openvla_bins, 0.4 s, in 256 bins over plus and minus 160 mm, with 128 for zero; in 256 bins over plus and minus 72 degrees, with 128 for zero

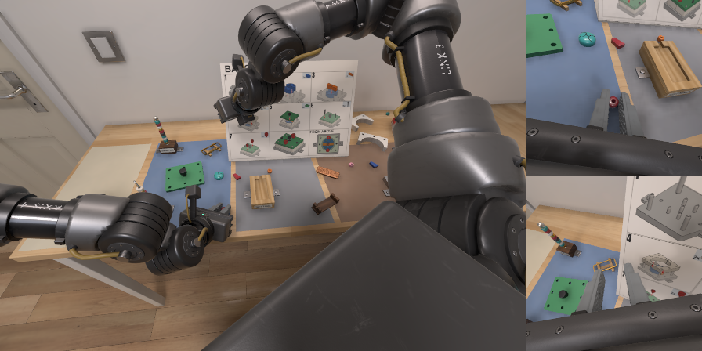R -97 -171 570, -43 -1 90, 81 -43 38, 29. L -110 91 552, 21 -19 96, 97 19 -17, 14. Base. Head -35 48. Camera 490, 0 -66 -75

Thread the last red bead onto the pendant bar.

128 128 128 128 128 128 68 84 90 92 126 127 126 0 128 128 128 128 128
